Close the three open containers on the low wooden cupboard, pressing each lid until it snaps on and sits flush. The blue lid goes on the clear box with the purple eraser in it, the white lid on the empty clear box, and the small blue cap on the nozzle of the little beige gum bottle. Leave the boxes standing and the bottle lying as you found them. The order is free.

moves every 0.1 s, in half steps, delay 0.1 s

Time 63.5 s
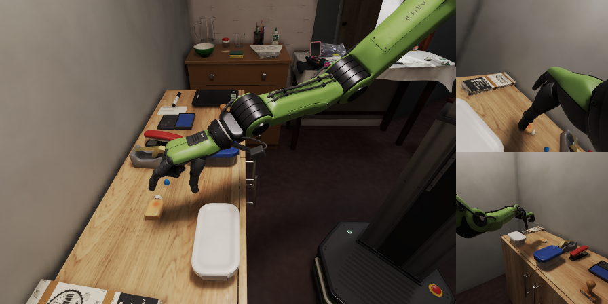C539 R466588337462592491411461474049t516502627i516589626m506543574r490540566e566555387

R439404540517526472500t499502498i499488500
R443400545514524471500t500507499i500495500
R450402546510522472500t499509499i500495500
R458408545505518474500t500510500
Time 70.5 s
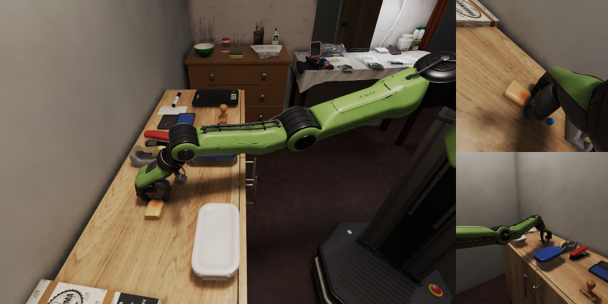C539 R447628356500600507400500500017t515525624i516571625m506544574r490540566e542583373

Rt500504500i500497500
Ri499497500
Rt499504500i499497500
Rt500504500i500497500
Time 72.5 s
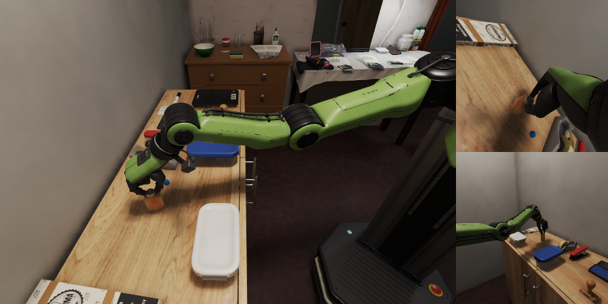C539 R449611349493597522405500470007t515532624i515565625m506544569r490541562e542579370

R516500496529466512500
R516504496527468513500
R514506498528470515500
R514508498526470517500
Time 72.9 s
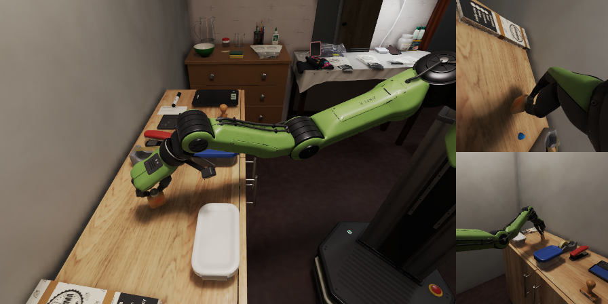C539 R451611349474588540416500445007t515532624i515565625m506544569r490541562e546591372

R514510498525472518500
R512510497519478516500
R510506498513484512500
R506502500507492506500
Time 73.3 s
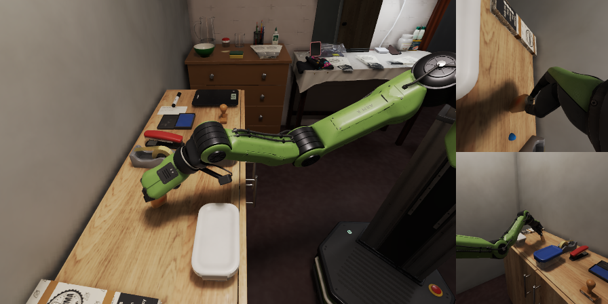C539 R453612349457578546427500432007t515532624i515565625m506544569r490541562e550601376

hold
R500500500500500500500
hold
R500500500497502499500
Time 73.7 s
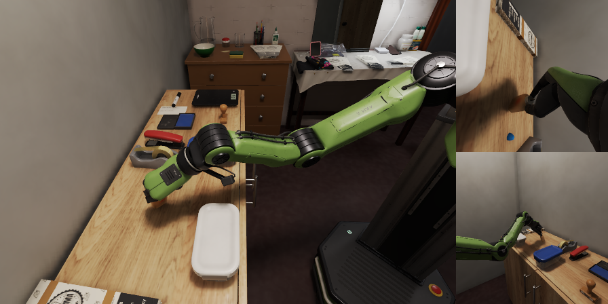C539 R453613349456577546428500431007t515532624i515565625m506544569r490541562e550601376

R494498502485518491500
R491496504471534482500
R491494504465542478500
R494498502465542478500
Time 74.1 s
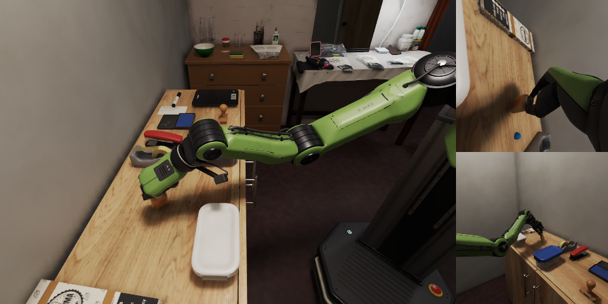C539 R453613349470586541417498444007t515532624i515565625m506544569r490541562e548597375

R498506501474534483500
R503512501485520489500
R502510499499502498500
R502504499510486504500
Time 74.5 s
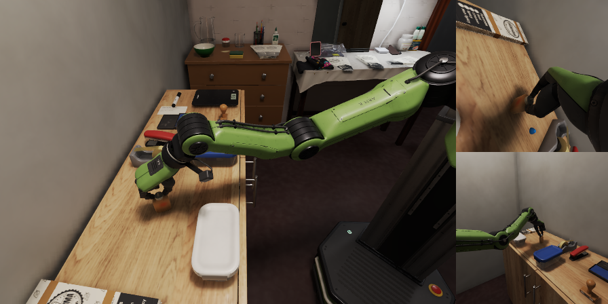C539 R453614349487594531408500461007t515532624i515565625m506544569r490541562e545590372

R504502498516478508500
R503502497519476510500
R503502497517478510500
R504502498514484507500
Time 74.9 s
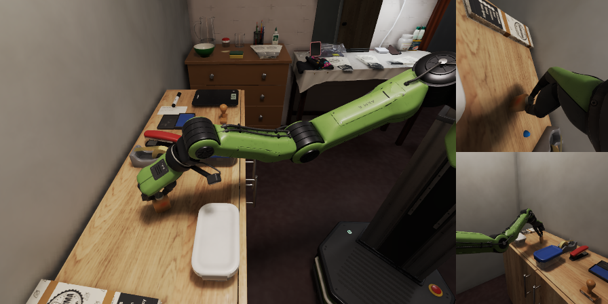C539 R453615349475589539415500447007t515532624i515565625m506544569r490541562e547594373

R502502499509492505500
hold
R500500500500500500500
hold
Rt500502500i500498500
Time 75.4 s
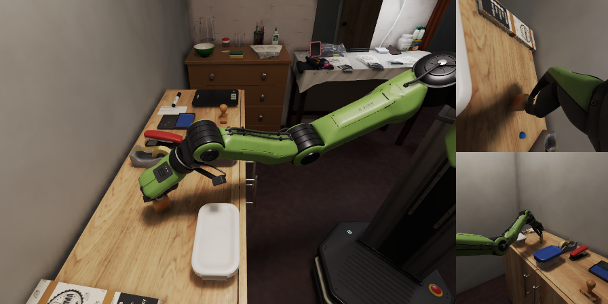C539 R453615349472587541417500444007t515532624i515565625m506544569r490541562e547596374

Rt500501500i500499500
Rt500499500i500501500
Rt500498500i500502500
Rt500496500i500504500
Rt500495500i500505500
R500500500t500493500i500503500m500500502r500499502
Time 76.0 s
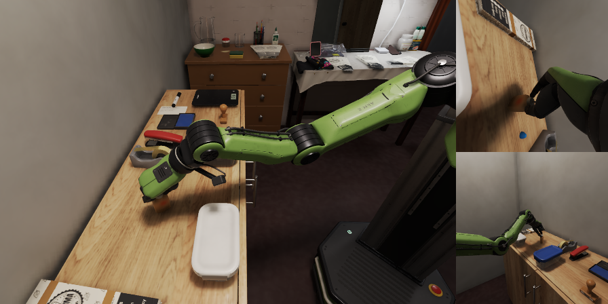C539 R453615349472587541417500444013t515528624i515569625m506544569r490541562e547596374

Rr500499503
Ri500501500m500500502r500499503
Rm500500502r500500502
R500496500m500500502
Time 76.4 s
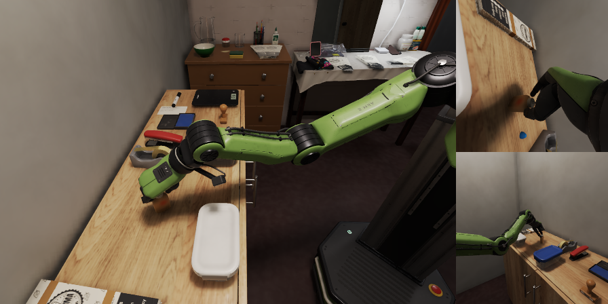C539 R453615349472587541417500444019t515523624i515571625m506544572r490540565e547596374

R500480500m500500502r500500501
R500462504m500500502
R496458528500506500500
R491466558501514502500
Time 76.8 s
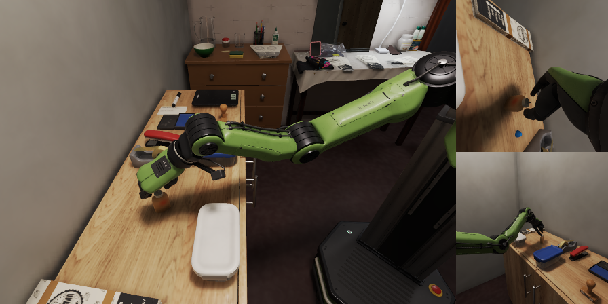C539 R453609351472587542416500445019t515523624i515571625m506543574r490540566e546593374

R486490583501520502500
R485516595503522501500
R486540583502520499500
R492552559499516498500
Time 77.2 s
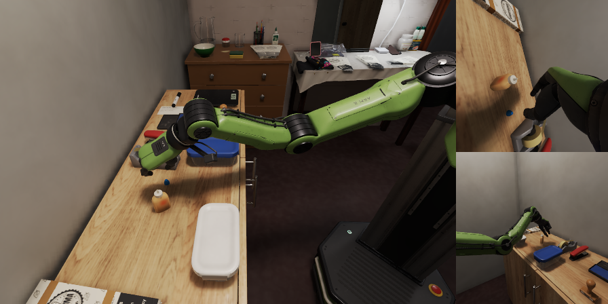C539 R450611369479586546409500458019t515523624i515571625m506543574r490540566e545593383

R496554534499510498500
R500544515500506500500
R502526504
hold
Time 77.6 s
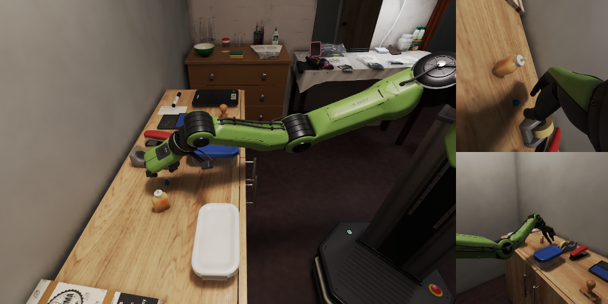C539 R449620374482587547407500463019t515523624i515571625m506543574r490540566e546595386

R500500500500500500500
hold
R499504498
R501520497
R501538497
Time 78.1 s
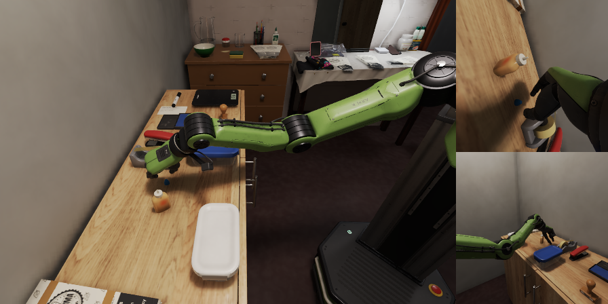C539 R449621374481587546407500463019t515523624i515571625m506543574r490540566e546596386

R502540499
R500532500
R500518500500500500500
hold
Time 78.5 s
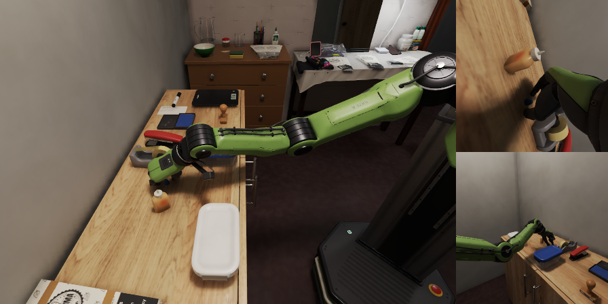C539 R450628374481587546407500463019t514523624i515571625m506543574r490540566e548598386

Rt501499500
hold
Rt501504500i500497500
Ri500496500
Rt501505500
Rt501505500i500496500
Ri500496500
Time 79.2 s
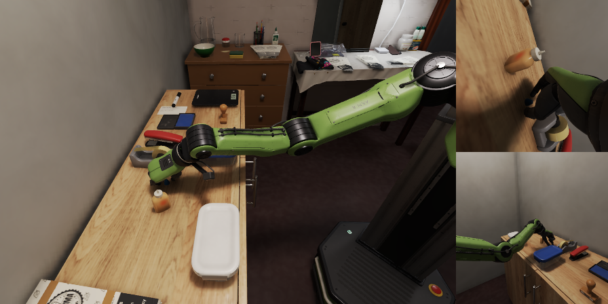C539 R450628374481587546407500463015t514526624i515569625m506543574r490540566e548598386

Rt501505500i500496500
Rt501505500i500495500
Rt501505500i501495500
Rt501505500i501494500
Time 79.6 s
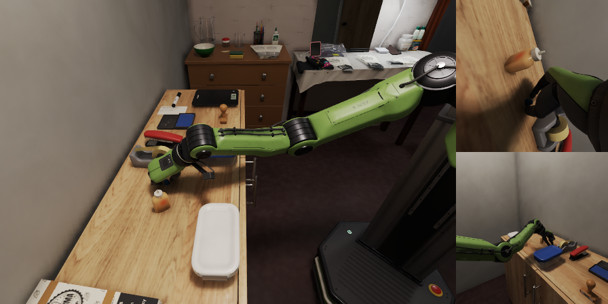C539 R450628374481587546407500463009t514531625i515566626m506543574r490540566e548598386

Rt501505500i501494500
Rt501505500i501493500
Rt500505500i501492500
Rt500502499i501494498
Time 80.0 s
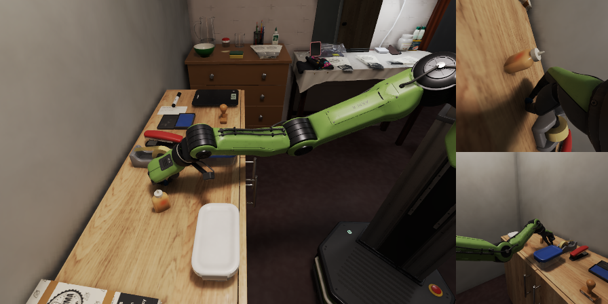C539 R449628373481587546407500462002t515535625i515562627m506543574r490540566e548598386

Rt501506498i502491497m500500498r500500498
R500502500m500500497r500500497
R502484499t501509498i501491498m500500497r500500497
R501462497m500500497r500500497
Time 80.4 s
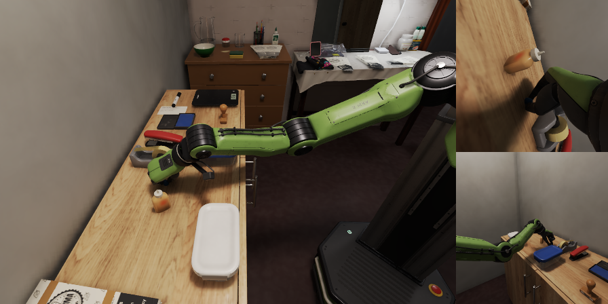C539 R450628373481587546407500463001t515535625i516560626m506544572r490540564e548598386

R502434484500496500500t500506498i500493498m500500497r500500497
R505422465500492500500i501493498m500500497r500501498
R506426446500486500500
R506438435500482500500i501494498
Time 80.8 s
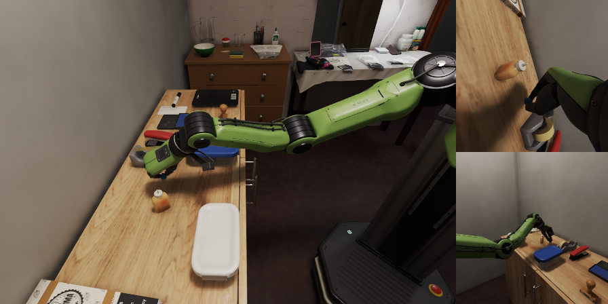C539 R450614368480587545409500459002t515535625i515560626m507544569r490541561e545593382

R506458431500480500500
R507478432500482500500
R507494443500486500500
R504500457500490500500
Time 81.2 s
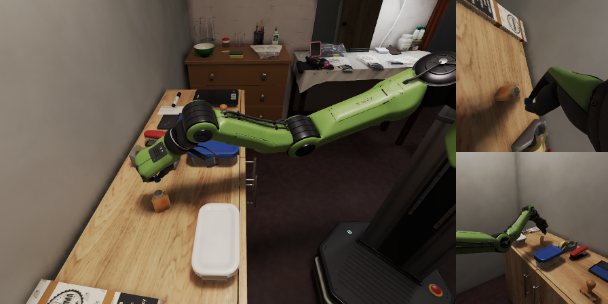C539 R451607354474587542415500447002t515535625i516560626m507544568r490541560e545591374

R502502478500494500500
hold
R499500498
hold
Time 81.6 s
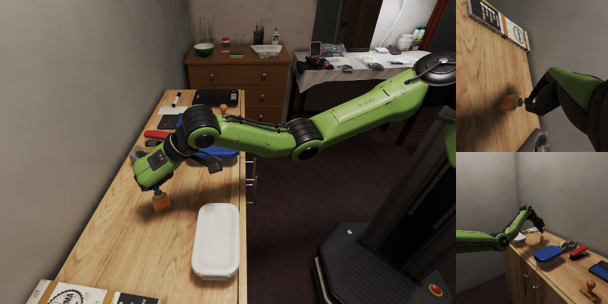C539 R452607350472587541417500444002t515535625i516560626m507544568r490541560e545591373

hold
R502506499
R504510498
R504514498
R502514499
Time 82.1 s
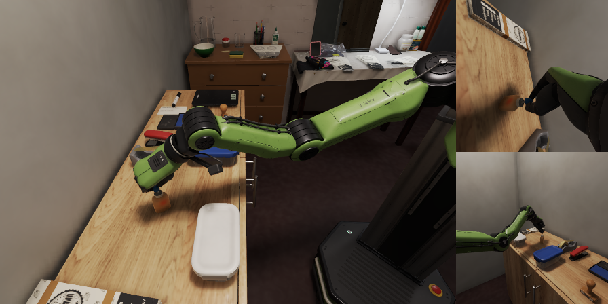C539 R452608350472587541417500444002t515535625i516560626m507544568r490541560e546592373

R500512500
R500512500t502507499
hold
hold
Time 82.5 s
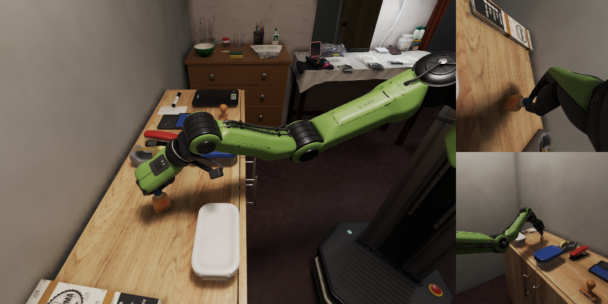C539 R452611350472587541417500444002t515535625i516560626m507544568r490541560e546593373

hold
hold
Rt501511496i501490497
R500502500t502516494i502486495m500500498r500501498
R500506500i502485495m500500497r500501497
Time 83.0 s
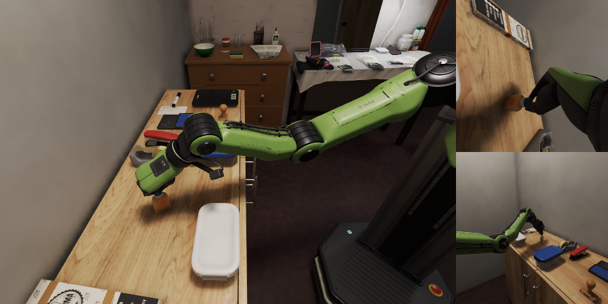C539 R452611350472587541417500444001t515536625i515560626m507544568r490541560e546593373

R500510500m500500497
R500514500t502517494i503482494m500500497r500501498
R500518500t503520492i504479492m500501498r500501498
R500522500t504522491i504476490m500501498
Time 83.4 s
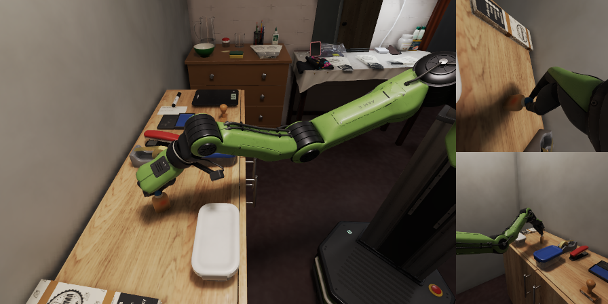C539 R452612350471586541417499444000t513537624i516560626m507544564r490543557e547594374

R500522500t506525490i505474489
R500522500t504518492i501481490
R498500501t504517492i500481490
R500488500t503495503i498503502m499499511r500497510
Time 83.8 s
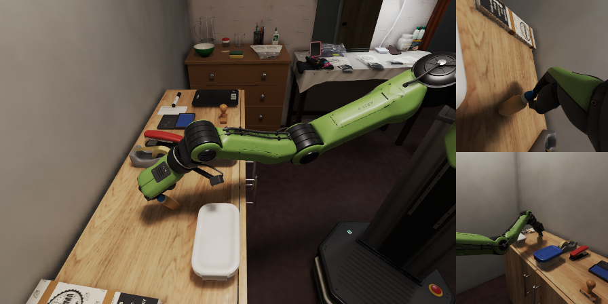C539 R452615350472587541417500444000t511545622i518551624m507545563r490543556e547595374

R500480500t504497503i499501502
R500478500t504499502i500499501
R500478500t503504499i501495498
R500482500t503516494i503484493m500500498r500501498
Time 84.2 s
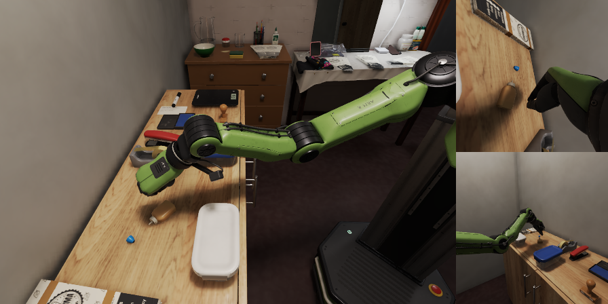C539 R452611350472587541417500444000t514541624i517553626m506544574r490540566e546593373

R502490499t502509497i501491497m501500497r500500497
Rt502504499i501496499m501500497r500500497
Rt502503499i501497499m500500497r500500497
Rm500500497
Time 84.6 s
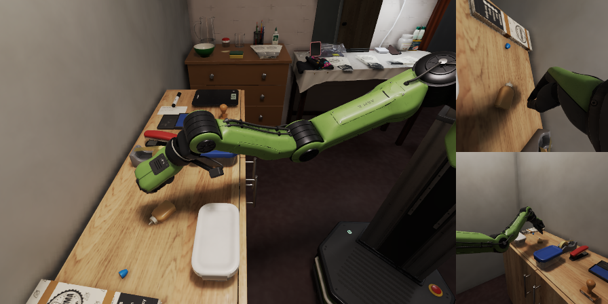C539 R452610350472587541417500444000t514542624i517553625m507544571r490540563e546593373

Rr500501498
Ri500497499
Rt501503499
hold
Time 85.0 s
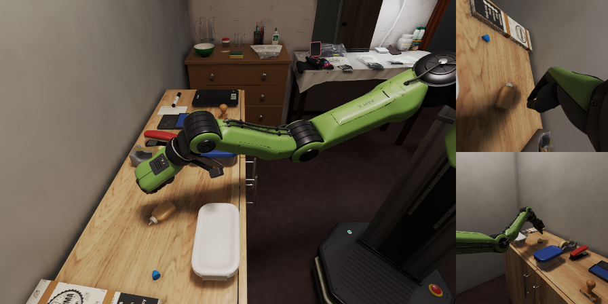C539 R452610350472587541417500444000t514542624i517553625m506544568r490541560e546593373

hold
hold
hold
hold
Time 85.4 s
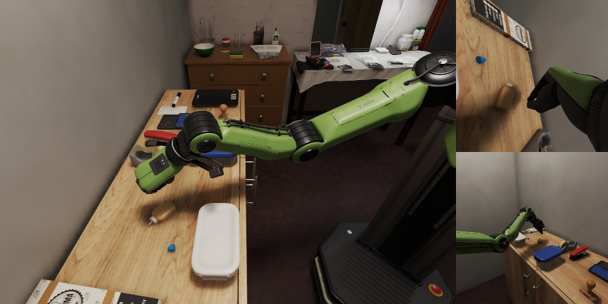C539 R452610350472587541417500444000t514542624i517553625m506544568r490541560e546593373

hold
hold
hold
Ri501497499
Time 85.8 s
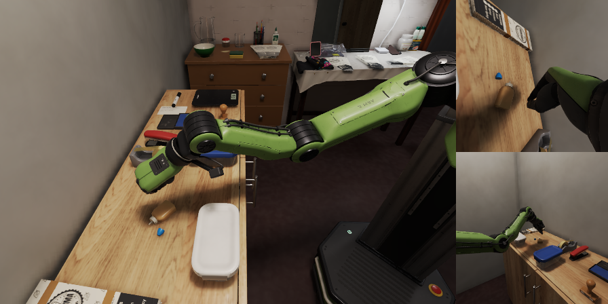C539 R452610350472587541417500444000t514542624i517553625m506544568r490541560e546593373

hold
hold
hold
hold
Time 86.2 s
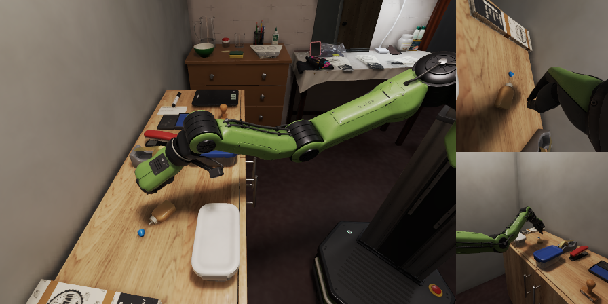C539 R452610350472587541417500444000t514542624i517553625m506544568r490541560e546593373

hold
hold
hold
hold
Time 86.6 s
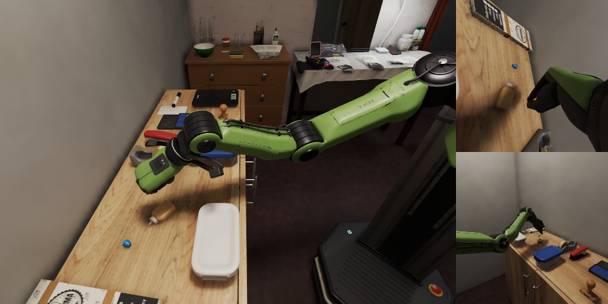C539 R452610350472587541417500444000t514542624i517553625m506544568r490541560e546593373

hold
hold
Rt501502498i500498499
R500498500
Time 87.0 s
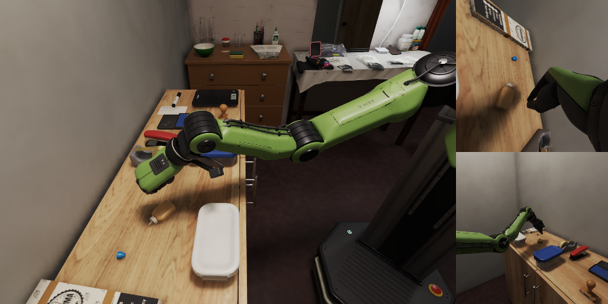C539 R452610350472587541417500444000t514542624i517553625m506544568r490541560e546593373

R496496495492506501500t501498499i500502500m500500501r500500501
R490492487481514501500t501488501i499512501m500500504r500499503
R487490477471522503500t501481501i498519501m500500506r500499505
R482486473463526504500t500482501i498517500r500499505
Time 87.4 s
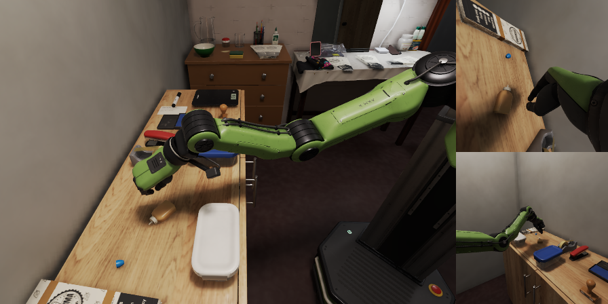C539 R451609348474590535414495450002t515535624i517560626m506544571r490541562e546592372

R480486472458530502500r500500503
R478484468456532503500t500496500
R478484468453532502500
R478484468453532502500
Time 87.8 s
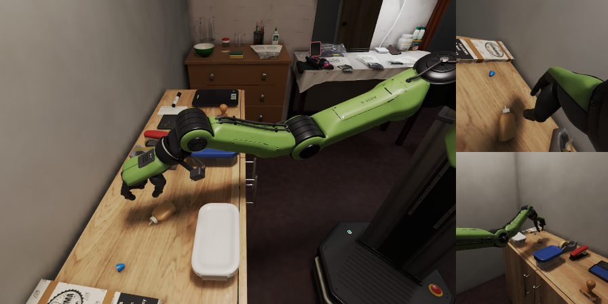C539 R446606340478597508404480478023t515521624i515573625m507544574r490540566e544586369

R478484468453532502500
R481488469453530502500
R481486469453530502500t501501500i500499500
R481488469452530500500
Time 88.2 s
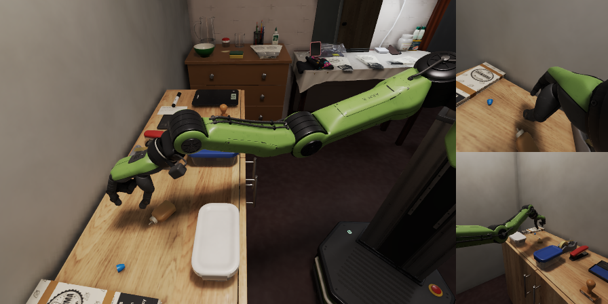C539 R442603333476596483403477505023t515521624i515573625m507544574r490540566e544583367

R482486471454528499500
R482488473457526500500
R486490476461522501500
R489494479467518498500
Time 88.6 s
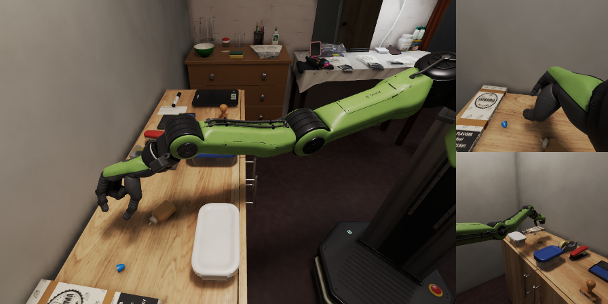C539 R438600325470584456407484533022t515521624i515572625m507544574r490540566e543579364

R491494484473516498500
R493494488478512500500
R494496491487506501500
hold
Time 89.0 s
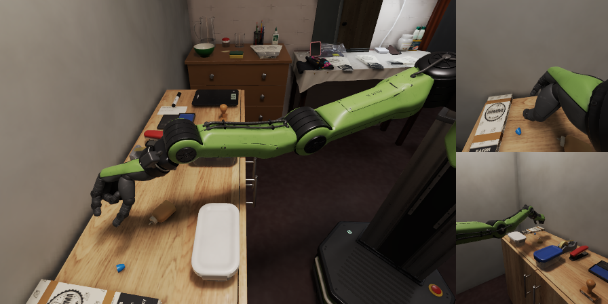C539 R436598321466577445410491543022t515521624i515572625m507544574r490540566e543577363

hold
R503500501500500500500
hold
hold
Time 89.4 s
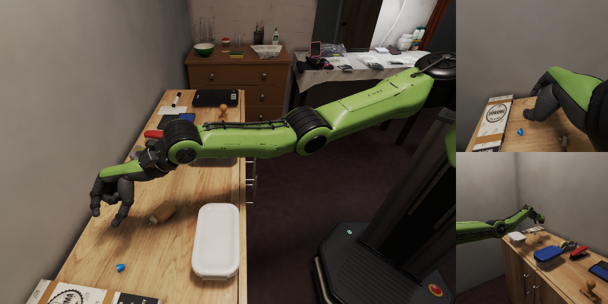C539 R436598321466576445410491543022t515521624i515572625m507544574r490540566e543577363

R500500500
R500506500e500506500
R500520500e500520500
R500538500e500538500
R500550500e500548500
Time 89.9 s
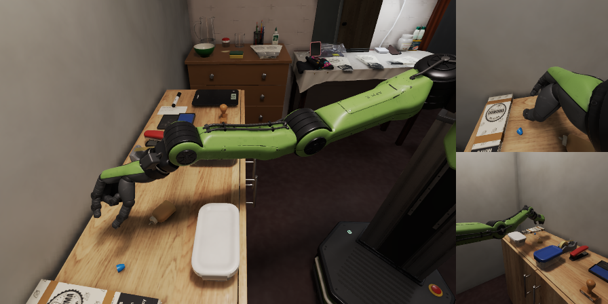C539 R436600321466577445410491543022t515521624i515572625m507544574r490540566e543579363

R500556500e500552500
R500552500e500550500
R500548500e500548500
R499544498e500546500
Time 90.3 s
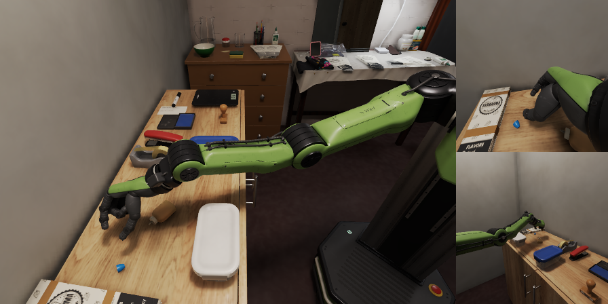C539 R436613322466577445410491543022t515521624i515572625m507544574r490540566e543592363

R500540500e500544500
R500530500e500540500
R500514500
hold
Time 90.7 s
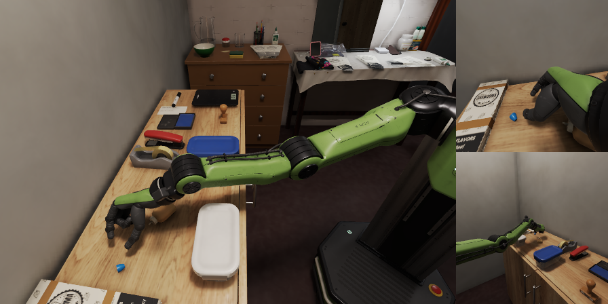C539 R436621321466577445410491543022t515521624i515572625m507544574r490540566e543599363

hold
hold
hold
R503506486494502500500
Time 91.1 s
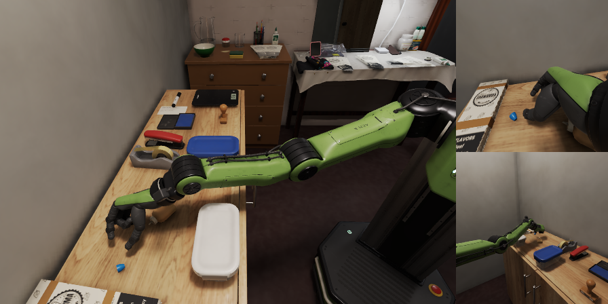C539 R436621321466576445410491543022t515521624i515572625m507544574r490540566e543600363

R507508469487504499500
R509510459482504499500
R508508460482504499500
R508508467487502499500
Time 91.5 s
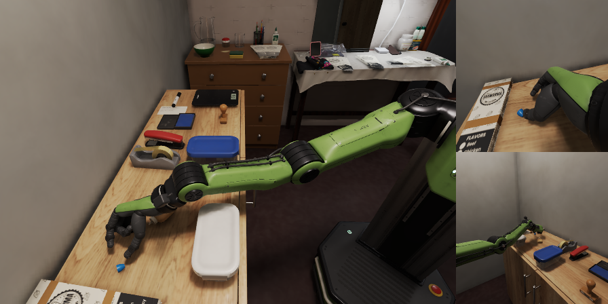C539 R437622315465571439411496546022t515521624i515572625m507544574r490540566e544601360

R506504472489502500500
R504504483
hold
R500500500500500500500
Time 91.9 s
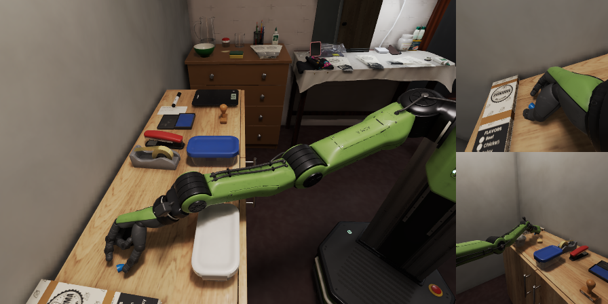C539 R438623310465567435412500547022t515521624i515572625m507544574r490540566e545602358

hold
R500502500
R500512500
R498524501
R498526501
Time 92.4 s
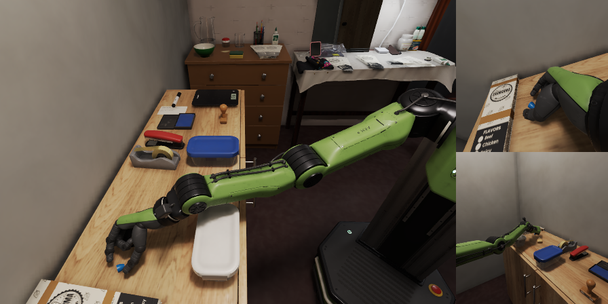C539 R438626310465567435412500547022t515521624i515572625m507544574r490540566e545602358

R500520500
R502512499
hold
R500502500t499500500
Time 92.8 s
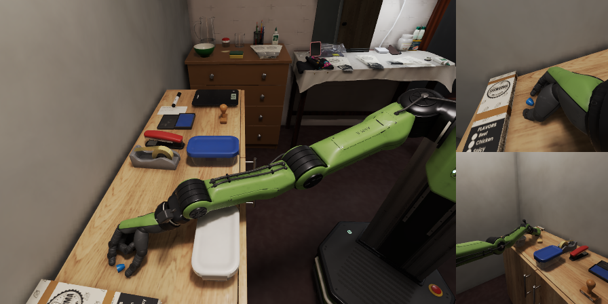C539 R438628310465567434412500547021t516522624i515572625m507544574r490540566e545602358

hold
hold
Rt499503500i500496500
Rt499504500i499495500
Ri499495500
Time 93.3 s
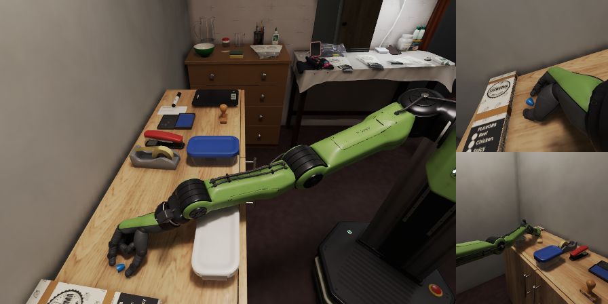C539 R438628310465567434412500547020t516522624i515571626m507544574r490540566e545602358

Rt499504500i500494500
Rt500504500i501494500
Ri501493499
Rt499504500i500494500
